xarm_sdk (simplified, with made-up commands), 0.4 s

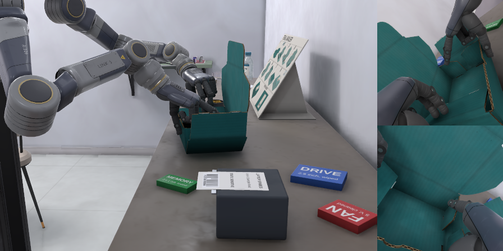R 502 -92 55, 10 10 -99, 99 0 10, 96, tips 23 20 127, 24 133 108, 3 144 110, -10 40 66, -22 39 60. L 529 86 70, 26 -27 -93, -48 79 -37, 24, tips 15 -29 123, 24 -66 125, 6 -70 124, -10 -41 64, -21 -39 57. Base. Camera 591 -1119 342, -8 96 -26, 100 8 -1
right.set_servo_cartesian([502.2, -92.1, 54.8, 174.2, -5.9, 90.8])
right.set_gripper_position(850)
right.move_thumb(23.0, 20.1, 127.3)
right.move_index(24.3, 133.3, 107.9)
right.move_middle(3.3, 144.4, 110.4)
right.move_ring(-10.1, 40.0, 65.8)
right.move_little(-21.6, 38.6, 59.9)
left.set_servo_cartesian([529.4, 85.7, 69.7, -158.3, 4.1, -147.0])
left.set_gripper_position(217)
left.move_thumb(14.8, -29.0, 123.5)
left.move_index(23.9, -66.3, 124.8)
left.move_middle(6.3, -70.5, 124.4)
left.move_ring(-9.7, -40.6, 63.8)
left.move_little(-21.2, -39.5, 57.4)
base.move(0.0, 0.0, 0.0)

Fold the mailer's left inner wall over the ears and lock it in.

right.set_servo_cartesian([502.0, -91.7, 53.0, 174.9, -6.0, 90.6])
right.set_gripper_position(783)
right.move_thumb(24.1, 22.2, 126.9)
right.move_index(24.5, 135.1, 105.7)
right.move_middle(3.0, 139.6, 114.3)
right.move_ring(-10.2, 40.0, 65.8)
right.move_little(-21.3, 38.6, 59.9)
left.set_servo_cartesian([524.1, 84.8, 64.5, -167.3, 7.6, -158.6])
left.set_gripper_position(168)
left.move_thumb(16.0, -31.3, 122.5)
left.move_index(22.8, -63.3, 124.8)
left.move_middle(6.3, -66.5, 124.4)
left.move_ring(-9.7, -40.6, 62.5)
left.move_little(-21.1, -39.5, 56.2)
